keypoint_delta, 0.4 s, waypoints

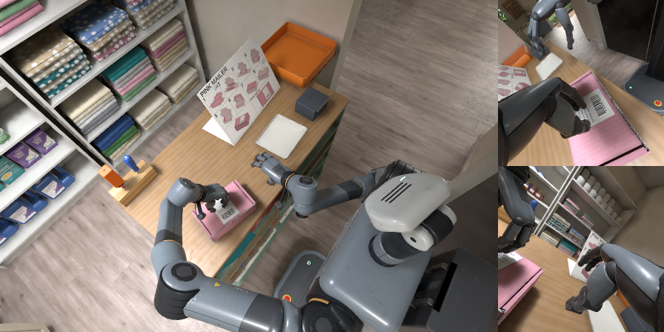R -5 950 480, -32 88 34, -56 -47 68, 70, tips 17 3 123, 27 90 125, 6 90 124, -16 90 121. L -176 1002 368, -6 99 -16, -76 -15 -64, 26, tips 17 -27 124, 25 -66 125, 6 -74 128, -14 -66 121. Base. Camera 1970, -5 88 47, 100 6 0

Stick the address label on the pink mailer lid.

R507498525497497503502501497t500501500i500500500m500500500r500500500 L521516475505500502498499496t500500500i500500500m500507498r500500500
